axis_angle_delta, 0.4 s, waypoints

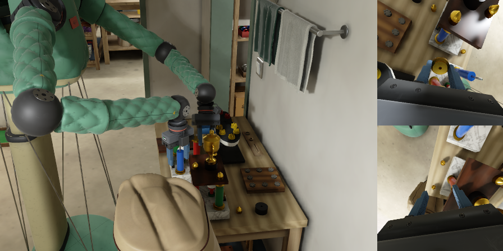R 562 -425 216, 1 2 -100, 82 58 2, 60. L 680 -233 169, -1 -48 -88, -96 -24 15, 40. Base. Camera 549 -1619 980, 4 88 -46, 100 -4 0

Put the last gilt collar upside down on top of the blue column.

right position: 0.1 8.1 3.6; rotation: 0.99 -0.02 0.12 19.7
left position: -3.8 3.3 5.9; rotation: -0.94 0.25 0.24 31.8; gripper: 0.1
base: 0.0 0.0 0.0
